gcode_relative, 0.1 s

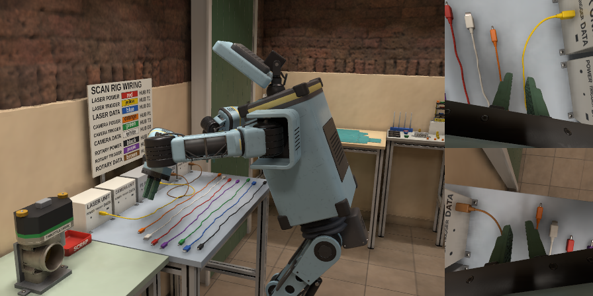R 507 -369 913, 15 -40 -91, -94 -35 0, 22. L 506 228 917, 15 39 -91, 94 -35 0, 22. Base. Camera -290 1531 1454, 35 -91 -23, -93 -36 1

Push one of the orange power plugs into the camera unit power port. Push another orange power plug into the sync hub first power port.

T1 G91 G1 X-6.2 Y-5.3 Z-2.3 A0.1 B-0.1 C-3.9 S21.7
T2 G91 G1 X-6.1 Y18.7 Z-2.9 A0.0 B0.1 C4.1 S21.7
